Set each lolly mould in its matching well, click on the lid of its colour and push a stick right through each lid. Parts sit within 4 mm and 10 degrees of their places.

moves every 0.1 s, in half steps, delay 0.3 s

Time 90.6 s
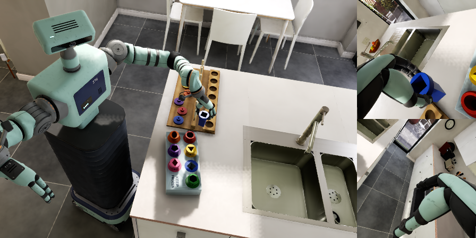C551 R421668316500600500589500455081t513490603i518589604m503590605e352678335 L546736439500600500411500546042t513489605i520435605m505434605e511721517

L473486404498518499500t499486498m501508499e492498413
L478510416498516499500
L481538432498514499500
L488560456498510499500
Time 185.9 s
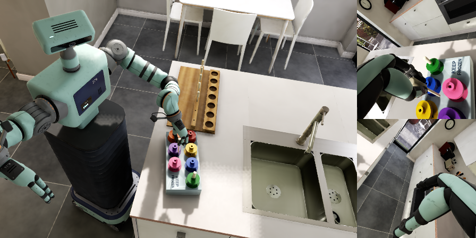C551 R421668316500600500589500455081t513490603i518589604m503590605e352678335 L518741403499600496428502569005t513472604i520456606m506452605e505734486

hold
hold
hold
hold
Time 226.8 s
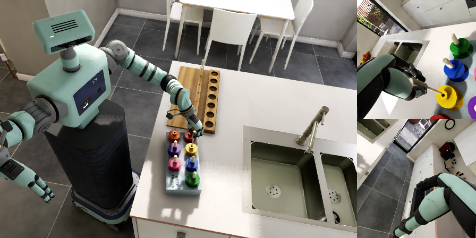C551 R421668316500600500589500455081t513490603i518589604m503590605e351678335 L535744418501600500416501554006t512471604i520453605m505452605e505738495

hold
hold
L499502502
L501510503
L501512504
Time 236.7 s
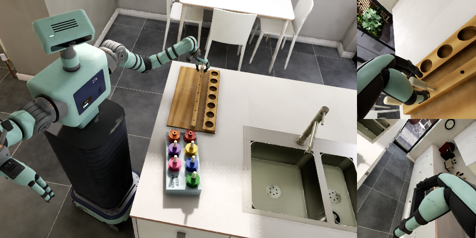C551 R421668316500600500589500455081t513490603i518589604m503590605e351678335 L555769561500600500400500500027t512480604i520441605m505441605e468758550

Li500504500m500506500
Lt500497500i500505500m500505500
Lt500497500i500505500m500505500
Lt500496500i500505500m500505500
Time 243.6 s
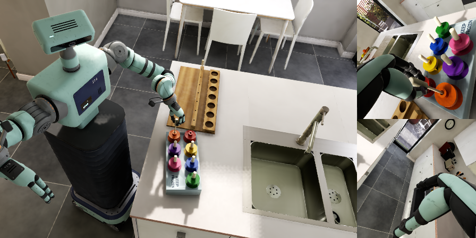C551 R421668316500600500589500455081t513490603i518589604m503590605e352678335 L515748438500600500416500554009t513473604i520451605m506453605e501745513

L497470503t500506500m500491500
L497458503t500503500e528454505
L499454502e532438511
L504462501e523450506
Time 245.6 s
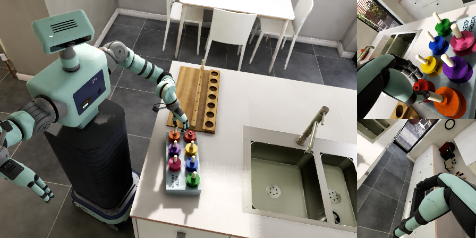C551 R421668316500600500589500455081t513490603i518589604m503590605e352678335 L520755435500600500416500554027t513480604i520441605m506441605e499748512

Lt499501501
L505512504
L507490522498498499500
L512470544498496499500
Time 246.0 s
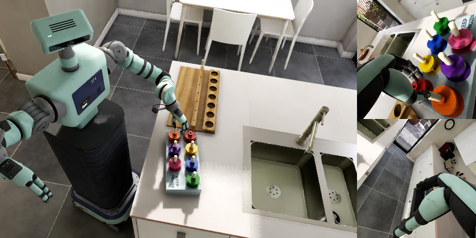C551 R420668316500600500589500455081t513490603i518589604m503590605e351678335 L519756435500600500416500554027t513480604i520441605m506441605e498749512

L520468572499492497500t499500500
L522480596501488498500t500499499e485490575
L523490607500486500500e472500583
L525496608500488500500e465500583
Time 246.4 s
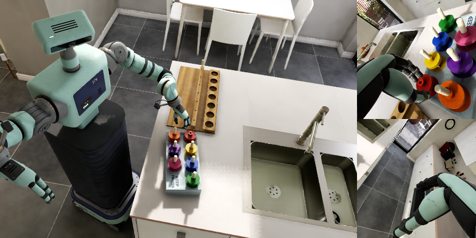C551 R421668316500600500589500455081t513490603i518589604m503590605e352678335 L522752441499600500415500552028t513482605i520441605m506441605e499748516

L525500606500488500500e458500581
L528502604501486498500e453498575
L528502604503486499500e452498566
L528502604502486501500e451500557
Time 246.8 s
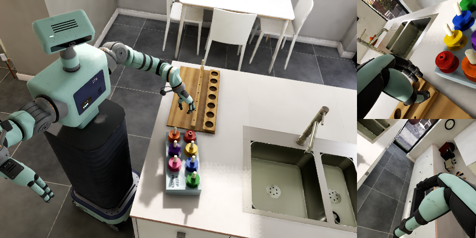C551 R420668316500600500589500455081t513490603i518589604m503590605e351678335 L527751464500600499410500544027t513481604i520441605m506441605e494746534

L528500604502486501500e449502550
L525500606500486500500e450504542
L525502606500486500500e452504536
L526502604503488499500e459504528
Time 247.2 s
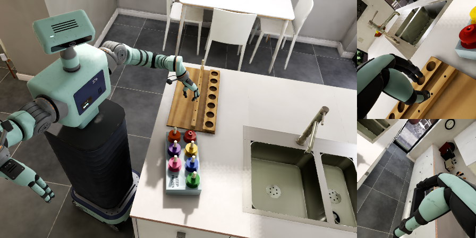C551 R421668316500600500589500455081t513490603i518589604m503590605e352678335 L534752486500600499406500534027t513481604i520441605m506441605e483746549

L528500604503488499500e463504521
L528502604502486501500e469504517
L526502604502486501500e475504513
L526502604500486500500e480504510
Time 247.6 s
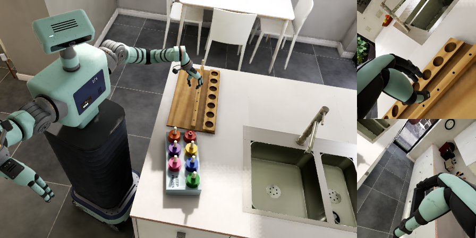C551 R421668316500600500589500455081t513490603i518589604m503590605e351678335 L540752509500600500403500525027t513481604i520441605m506441605e472747557

L526502604500486500500e487500508
L526502604502486501500e494498506
L528502604503486499500e501494504
L528502604503486499500e505492504
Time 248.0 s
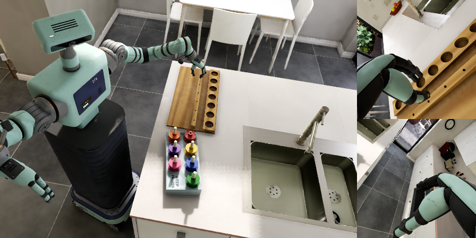C551 R421668316500600500589500455081t513490603i518589604m503590605e351678335 L546753532500600499401500516027t513481604i520441605m506441605e466748560

L527502600500486500500e509490503
L525504595500488500500e514486503
L524506592502488501500e516484501
L522508584502488501500e519484500
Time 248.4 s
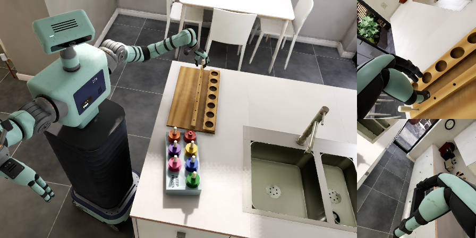C551 R421668316500600500589500455081t513490603i518589604m503590605e352678335 L552753555500600500400500506027t513481604i520441605m506441605e466747562

L519512570503490499500e515488499
L514516553501492498500e511492498
L507510528e507496498
Le503502499
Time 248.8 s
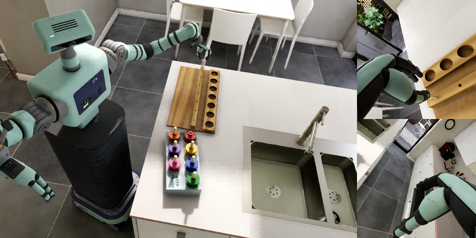C551 R421668316500600500589500455081t513490603i518589604m503590605e352678335 L557755574500600499400500497027t513481604i520441605m506441605e470743562

L498500499502500501500
hold
hold
hold
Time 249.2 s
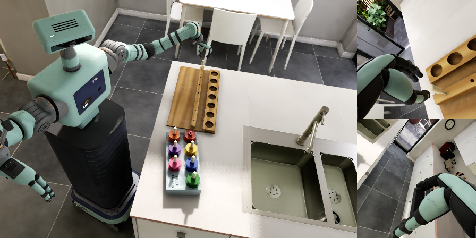C551 R421668316500600500589500455081t513490603i518589604m503590605e352678335 L559757580500600500400500495027t513481604i520441605m506441605e471742562

L501496498
hold
hold
hold
L495512496
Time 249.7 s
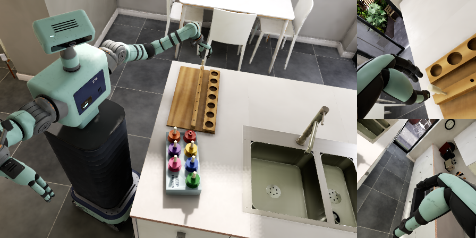C551 R421668316500600500589500455081t513490603i518589604m503590605e352678335 L559757579500600500400500495027t513481604i520441605m506441605e471742562

L494528494
L496534494
L497536497
L498534499
L497530501
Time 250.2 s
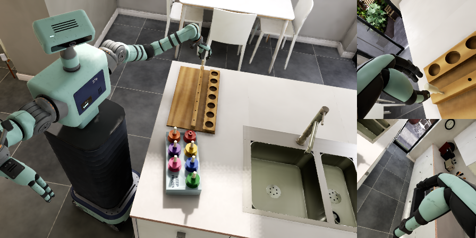C551 R421668316500600500589500455081t513490603i518589604m503590605e352678335 L558760579500600500400500495027t513481604i520441605m506441605e470744562

L498518499
hold
hold
hold
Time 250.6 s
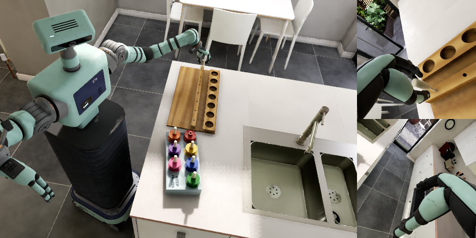C551 R421668316500600500589500455081t513490603i518589604m503590605e352678335 L558768578500600500400500495027t513481604i520441605m506441605e469747560

Lt500496500i500505500m500505500
hold
Lt500496500i500505500m500505500
Lt500496500i500505500m500506500
Lt500496500i500505500m500506500
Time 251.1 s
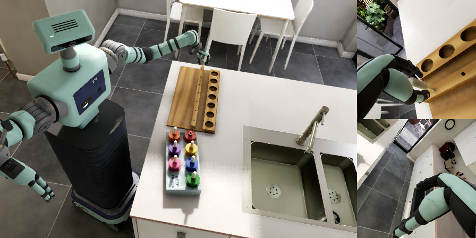C551 R421668316500600500589500455081t513490603i518589604m503590605e352678335 L558769578500600500400500495024t513479604i520443605m506443605e468747560

Li500505500m500506500
Lt500496500i499505500m500506500
Lt500496500i499505500m500506500
Lt500501500i500506500m500501499
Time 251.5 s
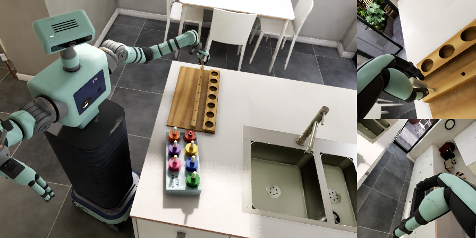C551 R421668316500600500589500455081t513490603i518589604m503590605e352678335 L558769578500600500400500495013t513474604i521449605m506450606e468747560

Lt500498500i500501500m499503499
Lt500491497i499503498m499505497
Lt501485495i498505497m499508496
L497482501t501487496m500506497
